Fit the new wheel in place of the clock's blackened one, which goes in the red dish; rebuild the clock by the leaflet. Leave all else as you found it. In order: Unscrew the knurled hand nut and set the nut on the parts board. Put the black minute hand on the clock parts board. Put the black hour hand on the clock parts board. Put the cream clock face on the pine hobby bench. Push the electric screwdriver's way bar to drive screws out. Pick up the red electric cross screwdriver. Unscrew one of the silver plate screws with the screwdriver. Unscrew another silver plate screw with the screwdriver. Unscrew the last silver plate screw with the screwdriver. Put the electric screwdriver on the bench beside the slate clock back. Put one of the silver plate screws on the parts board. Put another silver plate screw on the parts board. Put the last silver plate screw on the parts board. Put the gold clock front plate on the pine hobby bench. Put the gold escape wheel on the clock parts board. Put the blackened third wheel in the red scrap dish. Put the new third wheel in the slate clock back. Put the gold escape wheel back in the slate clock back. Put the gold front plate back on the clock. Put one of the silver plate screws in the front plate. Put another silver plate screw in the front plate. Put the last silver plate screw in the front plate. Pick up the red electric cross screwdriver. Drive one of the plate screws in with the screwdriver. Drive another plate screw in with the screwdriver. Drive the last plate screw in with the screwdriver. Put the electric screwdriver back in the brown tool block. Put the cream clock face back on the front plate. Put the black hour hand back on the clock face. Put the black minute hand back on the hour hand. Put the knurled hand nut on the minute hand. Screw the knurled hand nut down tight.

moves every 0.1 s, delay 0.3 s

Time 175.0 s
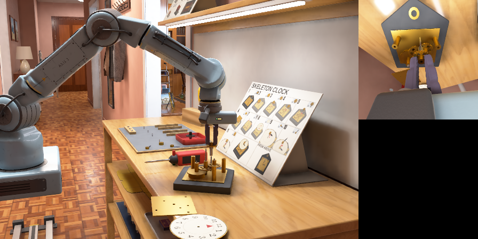C510 R522570519500600500600500497010e448484519

hold
R500509500
R500518500
R501521500
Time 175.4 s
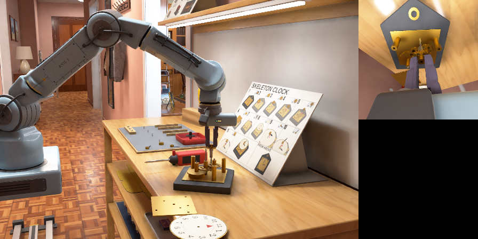C510 R522571519500600500600500497010e449485519

R500519500
R500515500
R500510500
R500505500
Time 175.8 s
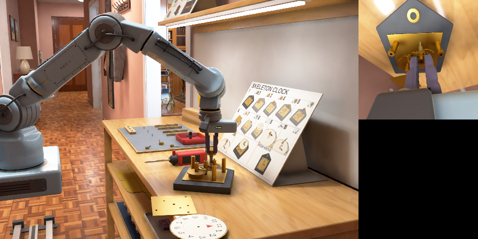C510 R522577519500600500600500497010e451487519

hold
hold
R500500500500500500510
R500500500500500500508
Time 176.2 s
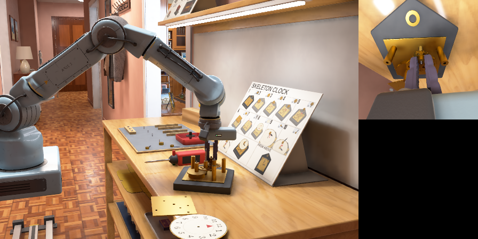C510 R522582519500600500600500497010e452489518

hold
hold
hold
R499500500
